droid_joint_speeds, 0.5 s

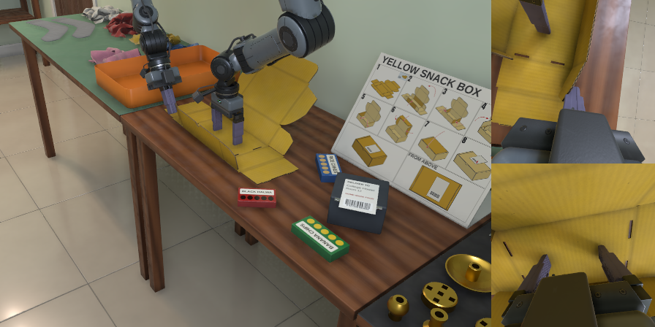R joints 18 16 -90 82 -36 -61 122, 161 -6 15, 3 0 -100, 1 -100 0, 94. L joints 23 53 -115 101 5 -17 13, 76 173 39, 1 -47 -88, -100 -1 0, 0. Torso joints 634. Base. Camera -537 -1030 666, 51 68 -52, 81 -58 4

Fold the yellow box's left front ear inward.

[0.00, 0.00, 0.00, 0.00, 0.00, 0.00, 0.00, 0.00, 0.06, -0.21, 0.13, 0.04, -0.21, -0.22, 0.16, 1.00, -0.001, 0.000, 0.000, 0.000]
